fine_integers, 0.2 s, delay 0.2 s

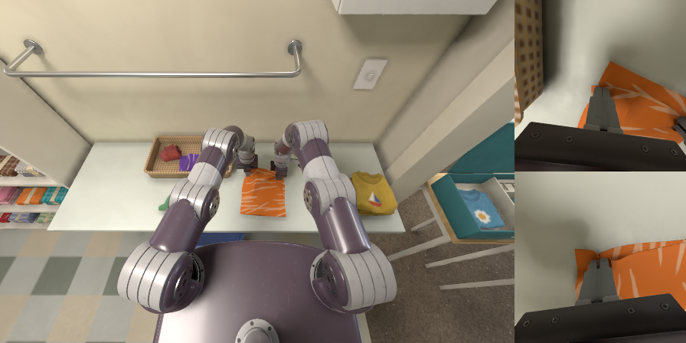R 530 -104 15, -1 0 -100, -100 0 1, 3. L 552 46 15, 1 0 -100, 2 -100 0, 0. Base. Head 0 57. Camera 14 0 875, 54 0 -84, 0 -100 0
52981,-10424,1468,22165,-22168,-12,256,55220,4560,1532,31397,368,101,0,0,0,0,17,10014

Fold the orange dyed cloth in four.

52914,-10352,2189,22167,-22168,-1,402,55209,4520,2341,31392,386,109,454,4,-4,0,13,10012
